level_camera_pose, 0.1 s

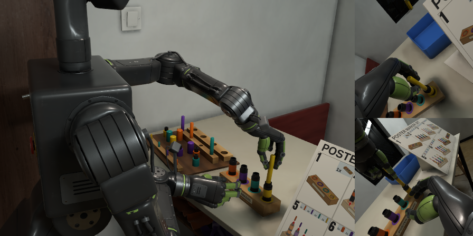R 159 556 938, 67 28 69, 72 -1 -70, 32, tips 15 23 124, 23 70 126, 6 71 125, -10 40 66, -21 39 60. L 268 496 944, 6 100 -1, -92 5 -38, 5, tips 15 -37 124, 25 -60 126, 6 -53 125, -10 -43 56, -22 -42 51. Base. Camera 1405, 1 36 93, 100 -2 0
R540639485567528569572499430032t500500500i500500500m500500500r500500500l500500500 L567624486506600499408505462005t500500500i500500500m500500500r500500500l500500500 B500500500

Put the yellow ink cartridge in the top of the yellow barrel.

L567624486506600499408505462016t500508500i500493499m500489500r500501502l500501502
